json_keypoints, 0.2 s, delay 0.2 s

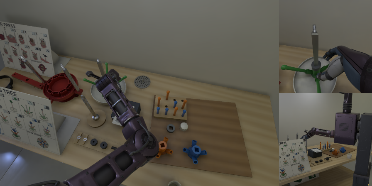R 599 -297 158, 39 41 -83, 72 -69 0, 50, tips 12 8 105, 20 71 106, 5 71 106, -9 34 55, -18 33 50. Base. Camera 78 -372 747, 56 -9 -83, -23 -97 -5
{"arm": {"points": [552.4, -346.4, 257.2, 573.6, -273.4, 158.0, 624.1, -321.5, 157.9], "thumb": [12.1, 8.4, 104.6], "index": [20.0, 70.5, 105.8], "middle": [5.2, 70.9, 105.5], "ring": [-8.5, 33.7, 55.4], "little": [-18.1, 32.9, 49.7]}, "base": [0.0, 0.0, 0.000]}

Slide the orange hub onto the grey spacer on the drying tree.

{"arm": {"points": [476.2, -368.7, 258.9, 511.7, -294.8, 164.6, 555.1, -349.6, 163.9], "thumb": [12.1, 8.3, 104.6], "index": [20.0, 70.7, 105.8], "middle": [5.4, 71.2, 105.5], "ring": [-8.6, 33.8, 55.5], "little": [-17.4, 33.1, 49.0]}, "base": [-0.1, -0.2, 0.000]}
